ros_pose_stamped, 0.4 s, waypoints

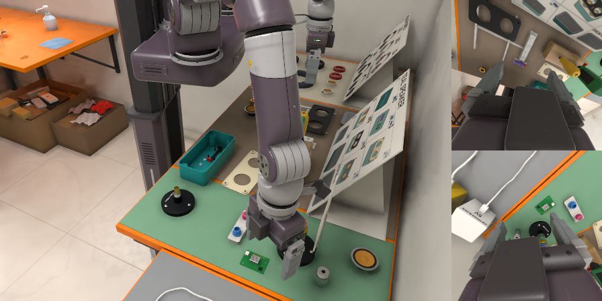R 295 -560 923, 0 -1 -100, -70 71 0, 94. L 351 -17 1051, 0 0 -100, 0 -100 0, 94. Base. Camera 287 -953 1462, -15 77 -61, 98 20 0
right_pose: {position: {x: 0.2953, y: -0.5597, z: 0.9226}, orientation: {x: 0.379, y: -0.925, z: 0.002, w: 0.003}}
right_gripper: {position: 0.0940}
left_pose: {position: {x: 0.3507, y: -0.0170, z: 1.0512}, orientation: {x: -1.000, y: 0.000, z: 0.000, w: 0.001}}
left_gripper: {position: 0.0940}
base: {forward: 0.0000, left: 0.0000, turn_left: 0.000}

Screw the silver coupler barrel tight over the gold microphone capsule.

right_pose: {position: {x: 0.3955, y: -0.5948, z: 0.9133}, orientation: {x: 0.596, y: -0.803, z: 0.003, w: -0.001}}
left_pose: {position: {x: 0.3505, y: -0.0172, z: 1.0512}, orientation: {x: -1.000, y: 0.000, z: 0.000, w: 0.001}}
base: {forward: 0.0006, left: -0.0005, turn_left: 0.000}
